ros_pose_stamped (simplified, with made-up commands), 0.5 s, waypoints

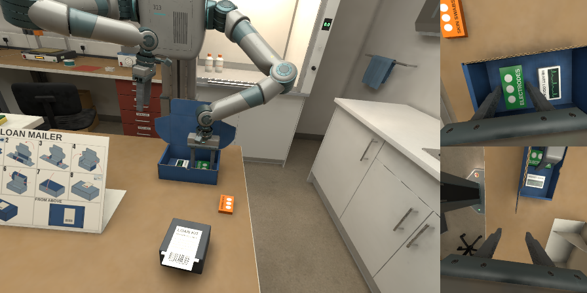R 369 -81 1042, 0 -14 -99, 100 -7 1, 67. L 467 187 800, -1 0 -100, -7 -100 0, 70. Base. Camera 1227 206 1388, -85 6 -52, 1 100 9
right_pose: {position: {x: 0.3690, y: -0.0808, z: 1.0416}, orientation: {x: 0.729, y: 0.681, z: -0.049, w: 0.051}}
right_gripper: {position: 0.0666}
left_pose: {position: {x: 0.4668, y: 0.1874, z: 0.8003}, orientation: {x: -0.999, y: 0.034, z: 0.003, w: 0.001}}
left_gripper: {position: 0.0696}
base: {forward: 0.0000, left: 0.0000, turn_left: 0.000}

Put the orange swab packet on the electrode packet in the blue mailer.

right_pose: {position: {x: 0.3688, y: -0.0807, z: 1.0417}, orientation: {x: 0.729, y: 0.680, z: -0.049, w: 0.051}}
left_pose: {position: {x: 0.4709, y: 0.1881, z: 0.8799}, orientation: {x: -0.999, y: 0.034, z: 0.003, w: 0.001}}
base: {forward: 0.0002, left: -0.0001, turn_left: 0.000}
